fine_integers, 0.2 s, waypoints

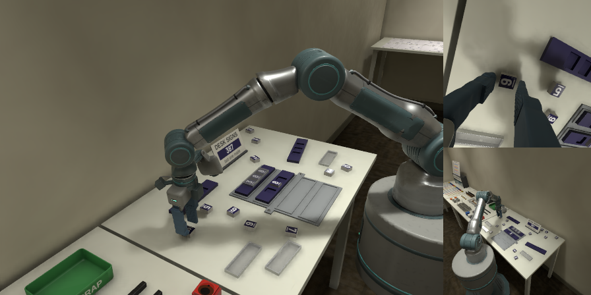R 544 424 39, 2 -14 -99, 19 -97 14, 40. Base. Camera -32 1035 678, 54 -72 -44, -80 -60 -1
54406,42382,3855,29853,2923,111,4032,0,0,0

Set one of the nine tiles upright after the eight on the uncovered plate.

54659,42352,1972,29852,2924,109,4032,110,-37,1
